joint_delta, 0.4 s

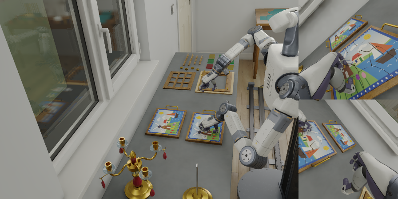R joints 54 87 -76 132 47 -45 45, 423 -305 123, 0 0 -100, 96 28 0, 33, tips 15 14 109, 15 80 110, 7 44 74, -10 40 66, -21 39 59. L joints 29 21 -68 115 4 -85 61, 424 -10 13, 0 -3 -100, -98 20 0, 29, tips 16 -16 108, 16 -77 108, 6 -44 66, -10 -43 58, -22 -41 51. Torso joints 665. Base. Camera 473 1370 1126, 17 -83 -53, -98 -15 -9

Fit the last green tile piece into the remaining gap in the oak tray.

R500500500500500500500501t500500500i500500500m500501500r500500500l500500500 L503499504508505490497499t499500499i500500499m500501507r500501504l501502505 B500500500
